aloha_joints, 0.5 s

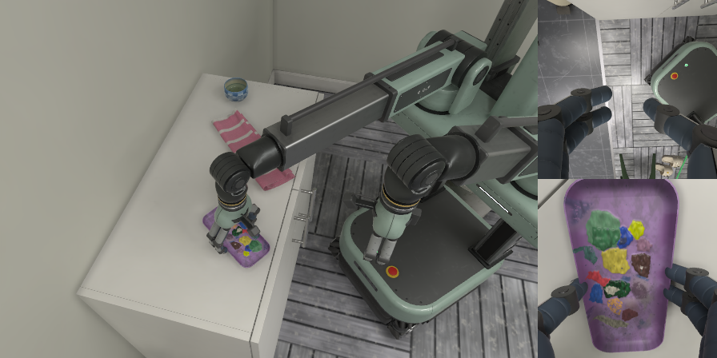R joints -6 94 275 -2 -93 -6, 744 -99 16, 2 -3 -100, 98 21 2, 75, tips 0 -48 145, 12 44 146, -12 44 147. L joints -4 112 120 0 -112 43, 549 138 170, 0 0 -100, -77 -64 0, 30, tips 0 24 146, 12 -23 147, -12 -23 146. Torso joints 501. Camera 900 336 835, -30 -52 -80, -86 51 -1
[-0.063, 1.958, 0.120, 0.004, -1.957, 0.757, 0.24, 0.000, 0.024, 0.146, 0.012, -0.023, 0.147, -0.012, -0.023, 0.146, -0.113, 1.643, 0.275, -0.030, -1.624, -0.101, 0.60, 0.000, -0.048, 0.145, 0.012, 0.044, 0.146, -0.012, 0.044, 0.147, 0.501]

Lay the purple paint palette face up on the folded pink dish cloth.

[-0.063, 1.958, 0.120, 0.004, -1.958, 0.757, 0.24, 0.000, 0.025, 0.145, 0.012, -0.023, 0.146, -0.012, -0.023, 0.146, -0.113, 1.665, 0.276, -0.031, -1.648, -0.102, 0.48, 0.000, -0.016, 0.139, 0.012, 0.016, 0.141, -0.012, 0.017, 0.142, 0.501]
